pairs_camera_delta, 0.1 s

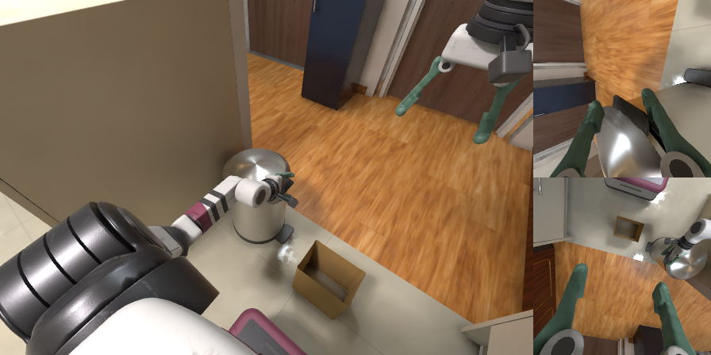R 277 -93 367, 0 66 75, -78 -47 41, 100. L 72 29 792, 53 -7 84, -12 98 15, 60. Camera 609, 0 -66 -75

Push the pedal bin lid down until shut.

R: position x=+0 y=+0 z=+0 | L: position x=+0 y=+3 z=+3 rotation rx=+0.5 ry=-0.8 rz=+0.7 grip=-1
